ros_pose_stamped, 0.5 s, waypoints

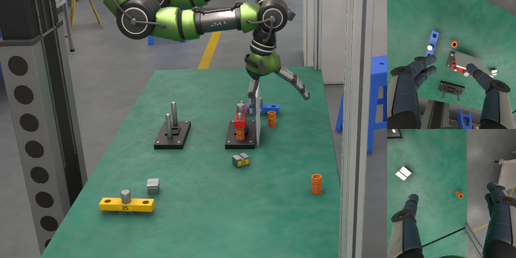R 656 -227 206, 34 1 -94, 94 0 34, 126, tips 0 -75 146, 12 74 147, -12 74 147. L 614 94 238, 0 1 -100, 26 -97 -1, 57, tips 0 38 145, 12 -37 147, -12 -37 147. Base. Camera 725 -1709 794, -18 90 -40, 98 17 -7
right_pose: {position: {x: 0.6562, y: -0.2274, z: 0.2059}, orientation: {x: 0.698, y: 0.696, z: 0.124, w: 0.119}}
right_gripper: {position: 0.1261}
right_thumb: {thumb_x: 0.0000, thumb_y: -0.0749, thumb_z: 0.1456}
right_index: {index_x: 0.0115, index_y: 0.0737, index_z: 0.1467}
right_middle: {middle_x: -0.0115, middle_y: 0.0737, middle_z: 0.1467}
left_pose: {position: {x: 0.6135, y: 0.0942, z: 0.2385}, orientation: {x: -0.992, y: -0.129, z: 0.002, w: 0.005}}
left_gripper: {position: 0.0571}
left_thumb: {thumb_x: 0.0000, thumb_y: 0.0375, thumb_z: 0.1453}
left_index: {index_x: 0.0115, index_y: -0.0367, index_z: 0.1467}
left_middle: {middle_x: -0.0115, middle_y: -0.0367, middle_z: 0.1467}
base: {forward: 0.0000, left: 0.0000, turn_left: 0.000}

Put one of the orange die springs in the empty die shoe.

right_pose: {position: {x: 0.6519, y: -0.2183, z: 0.2104}, orientation: {x: 0.696, y: 0.696, z: 0.123, w: 0.123}}
right_index: {index_x: 0.0115, index_y: 0.0736, index_z: 0.1468}
right_middle: {middle_x: -0.0115, middle_y: 0.0736, middle_z: 0.1468}
left_pose: {position: {x: 0.6089, y: 0.1034, z: 0.2399}, orientation: {x: -0.992, y: -0.130, z: 0.001, w: 0.001}}
left_gripper: {position: 0.0576}
left_thumb: {thumb_x: 0.0000, thumb_y: 0.0378, thumb_z: 0.1453}
left_index: {index_x: 0.0115, index_y: -0.0366, index_z: 0.1468}
left_middle: {middle_x: -0.0115, middle_y: -0.0366, middle_z: 0.1468}
base: {forward: 0.0070, left: -0.0182, turn_left: 0.001}
